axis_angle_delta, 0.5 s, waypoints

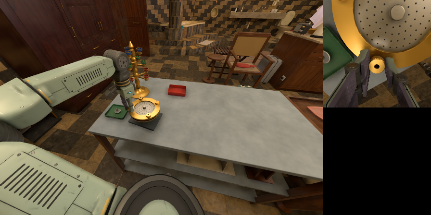R 661 142 126, 0 0 -100, -77 -64 0, 23. Base. Head -3 44. Camera 238 -5 525, 72 -4 -69, -5 -100 0

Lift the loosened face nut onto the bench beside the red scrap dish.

position: 2.0 -3.1 3.9; rotation: 0.00 0.00 -1.00 37.2; gripper: 0.0
base: 0.0 0.0 0.0
head: -0.1 0.0
